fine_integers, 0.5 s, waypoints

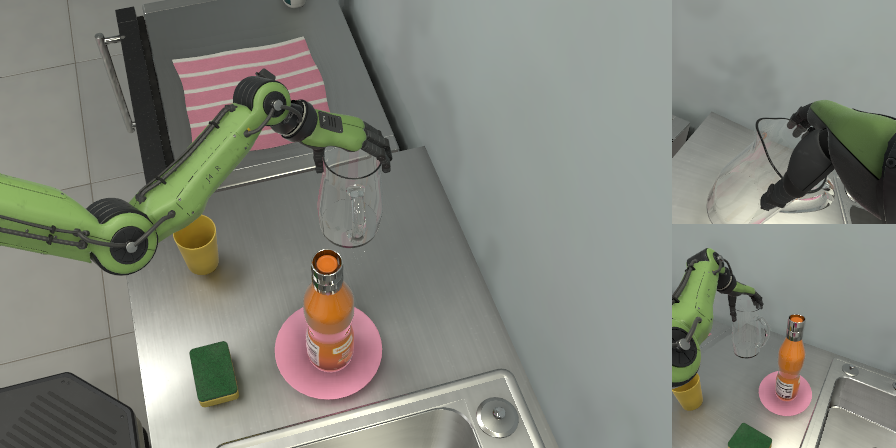R 598 -527 198, 8 -10 -99, 57 -81 13, 95, tips 15 -1 125, 22 112 119, 4 107 124, -13 108 121. Camera -133 -930 1232, 49 29 -82, 49 -87 -1
59781,-52689,19802,28752,9124,751,9546,1490,-80,12542,2166,11195,11930,437,10738,12422,-1251,10758,12089

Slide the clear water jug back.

63319,-48899,19822,27978,11223,941,8001,1408,2192,12644,2024,9936,12315,383,9760,12507,-1185,10454,12182
